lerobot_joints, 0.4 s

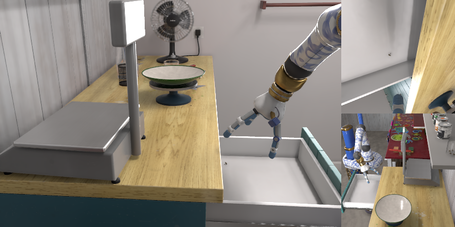R joints 59 23 -8 98 36 51 -74, 367 -428 33, 46 -4 -89, 86 -22 45, 142, tips 0 -82 147, 71 41 146, -71 41 146. Torso joints 443. Camera 205 489 438, 39 -86 -34, -91 -41 -2
{"j1.pos": 59.3, "j2.pos": 23.0, "j3.pos": -7.9, "j4.pos": 97.7, "j5.pos": 35.5, "j6.pos": 51.3, "j7.pos": -73.7, "grip.pos": 100, "thumb_x.pos": 0.0, "thumb_y.pos": -82.5, "thumb_z.pos": 146.8, "index_x.pos": 71.2, "index_y.pos": 41.1, "index_z.pos": 146.3, "middle_x.pos": -70.7, "middle_y.pos": 40.9, "middle_z.pos": 146.3, "t1.pos": 442.7}

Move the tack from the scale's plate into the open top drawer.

{"j1.pos": 60.1, "j2.pos": 22.6, "j3.pos": -6.4, "j4.pos": 95.8, "j5.pos": 29.8, "j6.pos": 54.4, "j7.pos": -86.4, "grip.pos": 100, "thumb_x.pos": 0.0, "thumb_y.pos": -81.8, "thumb_z.pos": 146.7, "index_x.pos": 70.6, "index_y.pos": 41.4, "index_z.pos": 146.2, "middle_x.pos": -70.6, "middle_y.pos": 40.9, "middle_z.pos": 146.4, "t1.pos": 442.7}
